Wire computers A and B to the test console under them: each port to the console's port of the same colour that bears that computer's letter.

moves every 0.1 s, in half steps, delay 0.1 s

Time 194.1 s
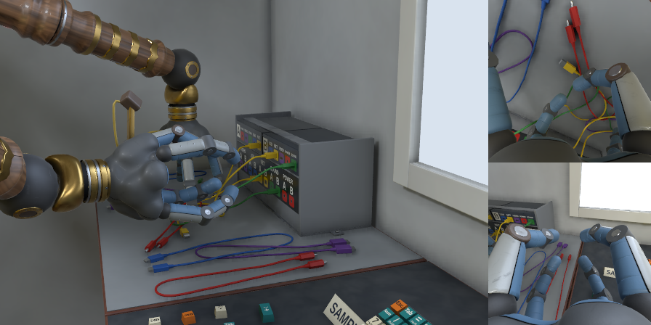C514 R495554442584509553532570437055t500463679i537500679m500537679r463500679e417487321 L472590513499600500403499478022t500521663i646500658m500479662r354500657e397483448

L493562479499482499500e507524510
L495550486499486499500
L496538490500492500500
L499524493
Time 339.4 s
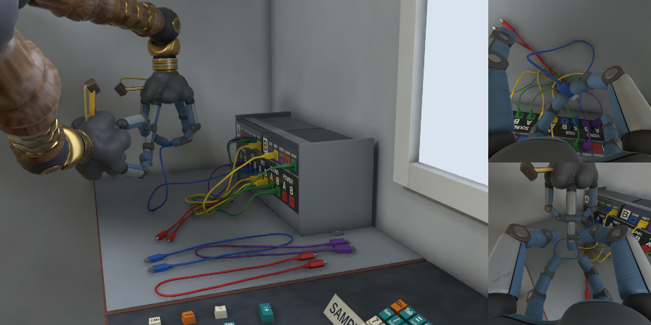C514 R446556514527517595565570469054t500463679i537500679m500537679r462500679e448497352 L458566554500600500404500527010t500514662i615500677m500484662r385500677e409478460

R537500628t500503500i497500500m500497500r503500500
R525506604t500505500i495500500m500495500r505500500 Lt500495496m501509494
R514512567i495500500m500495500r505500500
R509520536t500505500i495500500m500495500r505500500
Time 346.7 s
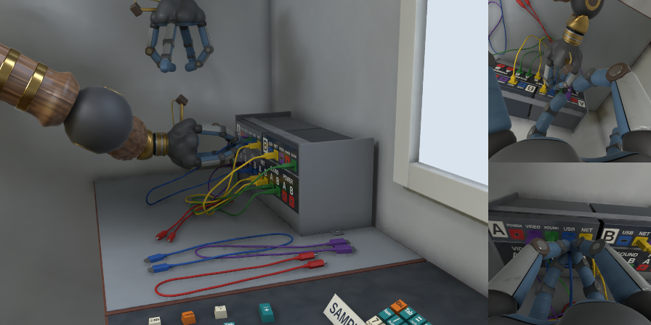C514 R498569573595508530518565426001t500490679i510500678m501510679r489500679e447535450 L465522567500600500400500510022t500521662i646500658m500480663r354500657e414457472

R516498499506500500500t500519488i473500481m499470479r528500480
R517498500486500494500t500520487i472500480m499469478r529500479
R517498500475500491500
R517498500475500491500
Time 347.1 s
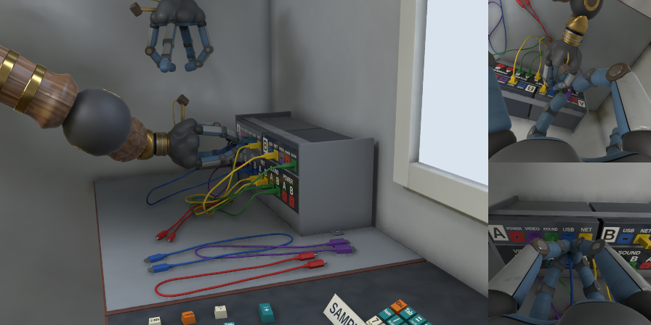C514 R498569573595508530517567428000t500490678i509500678m501509679r489500679e447535450 L465522567500600500400500510022t500521662i646500658m500480663r354500657e414457472

R514498497494500497500
R516498499515500505500
R517498498515500505500
hold
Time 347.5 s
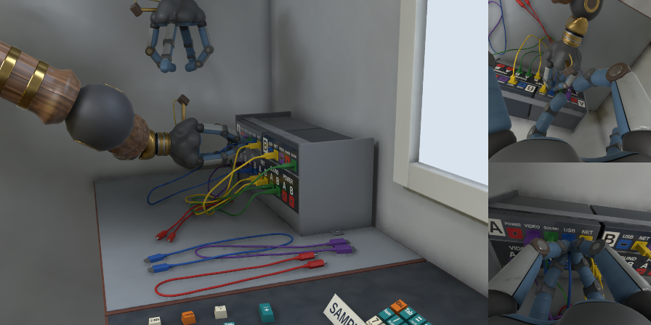C514 R499569573595508530518563425000t500490678i509501678m501509679r489500679e447534450 L465522567500600500400500510022t500521662i646500658m500480663r354500657e415457472

hold
R521498499
R525498501
R530498502
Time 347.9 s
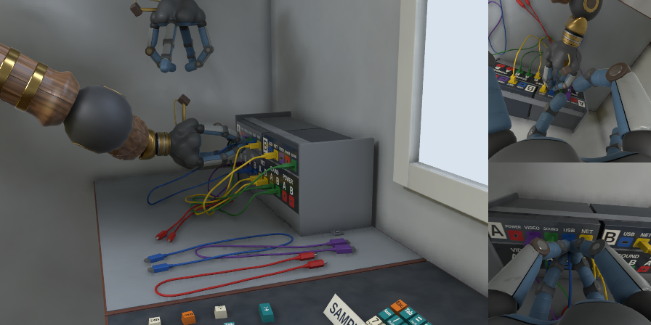C514 R499569573595508530518565426000t500490678i509501678m501509679r489500679e447535450 L465522567500600500400500510022t500521662i646500658m500480663r354500657e415457472

R534498504
R535496502
hold
hold
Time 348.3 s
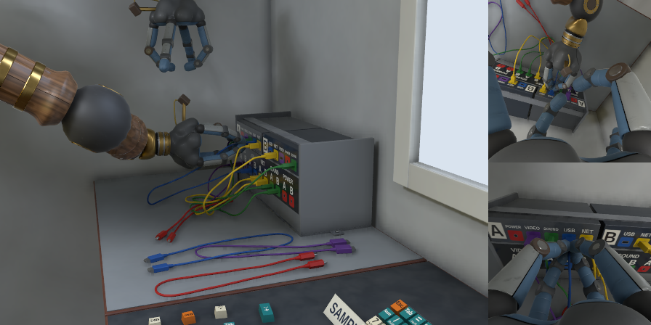C514 R499569573595508530517565426000t500490678i509501678m501509679r489500679e447535450 L465521566500600500400500510022t500521662i646500658m500480663r354500657e415457472

R527498499
R518498496
R510498493
R503498492t500519488i473499481m499470479r529500480
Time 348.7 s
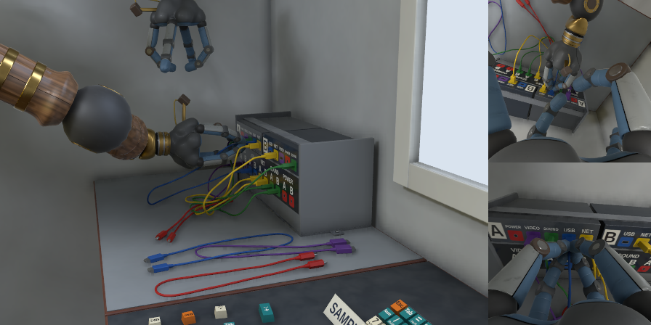C514 R499569573595508530517565426000t500490678i509501678m501509679r489500679e447535450 L465522567500600500400500510022t500521662i646500658m500480663r354500657e415457472

R500496492t500512492i482499487m499480486r520500486
Rt500498497i499499496m499498495r503500495
Rt500489500i511499500m499512499r490500499
R499498493t500488502i514500502m499514501r488501501
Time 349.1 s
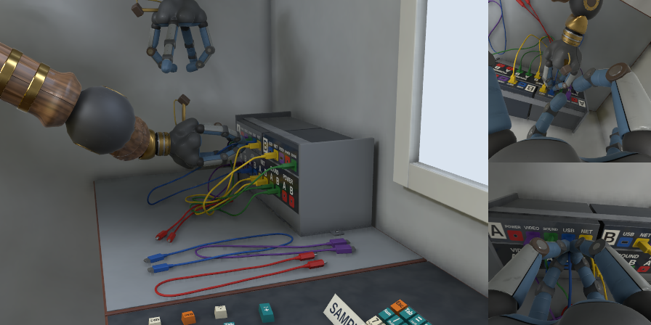C514 R499569573595508530518565426001t500489678i510500677m501510678r488499678e447535449 L466522567500600500400500510022t500521662i646500658m500480663r354500657e415457472

R494498494t500489502i514500503m500514502r489501502
R492500494t500496501i506500502m500506502r494501502
R482502493m500502501r499500501
R468502487t500501500r501500500
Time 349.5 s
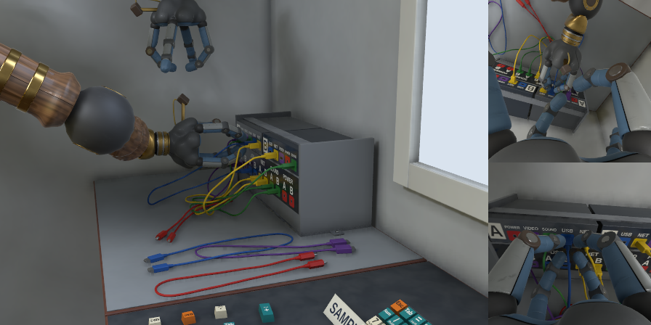C514 R498569572595508530518565426027t500476679i523500679m500523678r477500679e447535449 L465522567500600500400500510022t500521662i646500658m500480663r354500657e414456471

R452500482
R438496476
R423494471m500499500
R412490463e487510512
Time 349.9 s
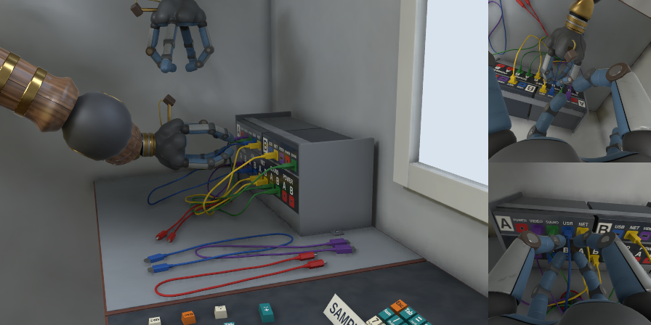C514 R489568569595508530518565426026t500477679i523500679m500523679r477500679e446537447 L465522567500600500400500510022t500521662i646500658m500480663r354500657e414456471

R416488439500500500500
R433486415503496500500t500498500i502500500m500502500r497500500
R464488393503494500500t500492500i508500500m500508500r492500500
R493490380503492500500t500487500i513500500m500514500r487500500 L500502494
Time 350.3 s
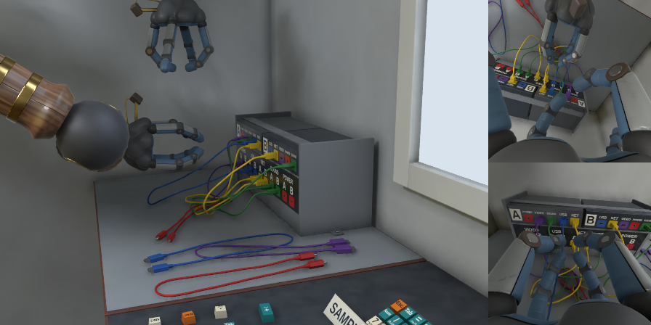C514 R471566557594509532519566427026t500477679i523500679m500523679r477500679e447540438 L465522567500600500400500510022t500521662i646500658m500480663r354500657e414456471

R506490376503492500500t500488500i512500500m500513500r488500500 L503516492
R507490374503492500500t500493500 L506536486
R506492376503492500500 L510560479
R506492376503490500500m500501500 L515580475e513540510
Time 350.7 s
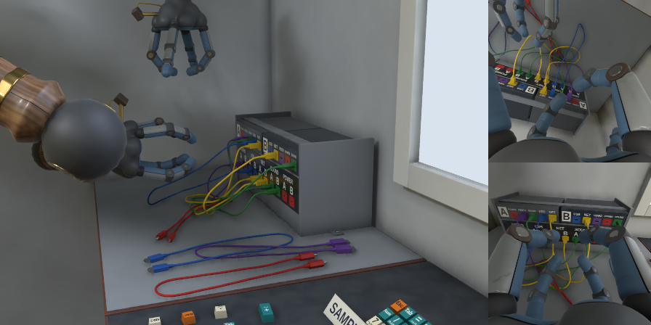C514 R470563531592509539524568430053t500463679i536500679m500536679r464500679e453535411 L466526565500600500400500510022t500521662i646500658m500480663r354500657e415459471

R506490376503490500500 L519588471500500500500e511542509
R507490374503492500500 L518584469e512542513
R510490374501492501500 L513566476
R514490376501492501500 L507544485
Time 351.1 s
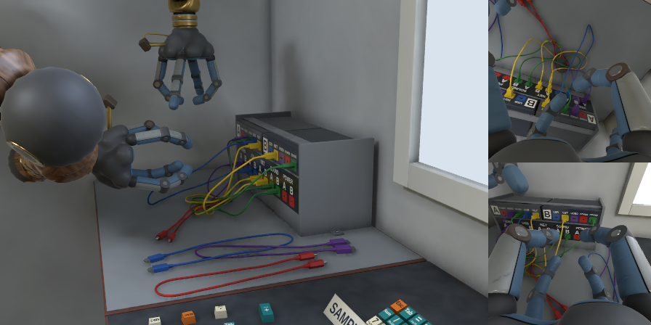C514 R470561505588508547528569434055t500463679i537500679m500537679r463500679e454523382 L470544560499600500400499510022t500521662i646500658m500480663r354500657e414468469

R522488376503492500500 L503520492
R531490379503494500500 L499508496
R541490383501496499500
R549488386500496500500
